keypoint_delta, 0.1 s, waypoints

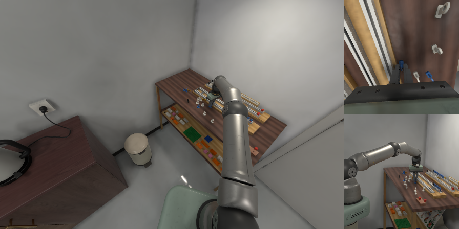R 313 691 709, -2 100 4, -86 0 -52, 9. Base. Camera 1544, 0 75 66, 100 0 0

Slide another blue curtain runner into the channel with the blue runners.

R500499500493500495508500505 B500500500
